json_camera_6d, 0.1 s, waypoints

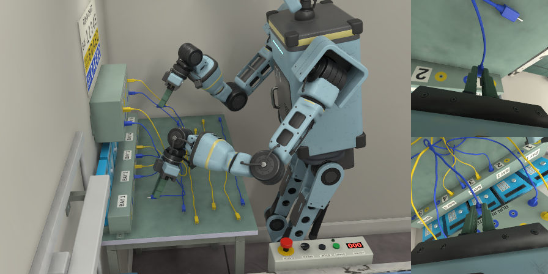R -160 -124 1807, -51 84 19, -6 19 -98, 11. L -166 191 1649, -41 90 17, 27 30 -92, 11. Base. Camera 982, -2 -89 -46
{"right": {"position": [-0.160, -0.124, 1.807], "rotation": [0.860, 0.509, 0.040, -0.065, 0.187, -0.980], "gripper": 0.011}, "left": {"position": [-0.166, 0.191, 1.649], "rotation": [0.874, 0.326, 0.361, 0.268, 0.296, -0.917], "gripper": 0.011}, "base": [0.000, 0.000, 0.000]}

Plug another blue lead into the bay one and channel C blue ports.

{"right": {"position": [-0.224, -0.122, 1.793], "rotation": [0.901, 0.399, 0.171, 0.088, 0.218, -0.972], "gripper": 0.000}, "left": {"position": [-0.185, 0.203, 1.656], "rotation": [0.899, 0.389, 0.201, 0.090, 0.285, -0.954], "gripper": 0.000}, "base": [-0.001, 0.000, 0.000]}
